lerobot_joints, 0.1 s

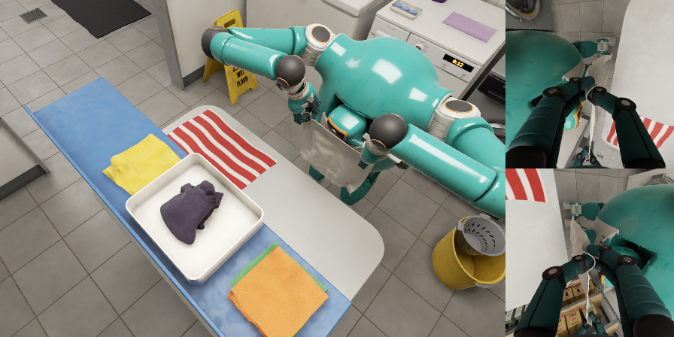R joints 101 58 -52 124 134 -96 -86, 245 -89 1099, -41 10 -90, -91 -5 41, 0, tips 0 -2 145, 12 4 147, -12 5 147. L joints 110 70 -66 127 139 -91 -96, 243 128 1096, -40 -9 -91, 91 -3 -40, 0, tips 0 0 145, 12 -1 145, -12 -5 148. Torso joints 460. Base. Camera 846 239 1809, -41 -37 -83, -70 72 2
{"right_j1.pos": 101.2, "right_j2.pos": 58.0, "right_j3.pos": -52.5, "right_j4.pos": 123.6, "right_j5.pos": 134.3, "right_j6.pos": -96.0, "right_j7.pos": -85.8, "right_grip.pos": 0, "right_thumb_x.pos": 0.0, "right_thumb_y.pos": -2.0, "right_thumb_z.pos": 145.1, "right_index_x.pos": 11.5, "right_index_y.pos": 3.6, "right_index_z.pos": 146.6, "right_middle_x.pos": -11.5, "right_middle_y.pos": 5.4, "right_middle_z.pos": 147.1, "left_j1.pos": 110.1, "left_j2.pos": 70.4, "left_j3.pos": -65.7, "left_j4.pos": 127.4, "left_j5.pos": 138.7, "left_j6.pos": -90.8, "left_j7.pos": -95.9, "left_grip.pos": 0, "left_thumb_x.pos": 0.0, "left_thumb_y.pos": 0.2, "left_thumb_z.pos": 144.5, "left_index_x.pos": 11.5, "left_index_y.pos": -1.1, "left_index_z.pos": 145.5, "left_middle_x.pos": -11.5, "left_middle_y.pos": -4.9, "left_middle_z.pos": 147.6, "t1.pos": 460.0, "forward.pos": 0.0, "left.pos": 0.0, "turn_left.pos": 0.0}

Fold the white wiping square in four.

{"right_j1.pos": 100.4, "right_j2.pos": 57.9, "right_j3.pos": -52.3, "right_j4.pos": 125.3, "right_j5.pos": 135.6, "right_j6.pos": -94.9, "right_j7.pos": -84.4, "right_grip.pos": 0, "right_thumb_x.pos": 0.0, "right_thumb_y.pos": 28.6, "right_thumb_z.pos": 123.2, "right_index_x.pos": 11.5, "right_index_y.pos": -22.9, "right_index_z.pos": 131.3, "right_middle_x.pos": -11.5, "right_middle_y.pos": -20.6, "right_middle_z.pos": 132.0, "left_j1.pos": 109.3, "left_j2.pos": 70.5, "left_j3.pos": -65.3, "left_j4.pos": 129.0, "left_j5.pos": 140.0, "left_j6.pos": -90.0, "left_j7.pos": -95.3, "left_grip.pos": 0, "left_thumb_x.pos": 0.0, "left_thumb_y.pos": -28.3, "left_thumb_z.pos": 123.8, "left_index_x.pos": 11.5, "left_index_y.pos": 20.4, "left_index_z.pos": 132.1, "left_middle_x.pos": -11.5, "left_middle_y.pos": 23.1, "left_middle_z.pos": 130.6, "t1.pos": 460.0, "forward.pos": 0.2, "left.pos": -0.1, "turn_left.pos": 0.0}
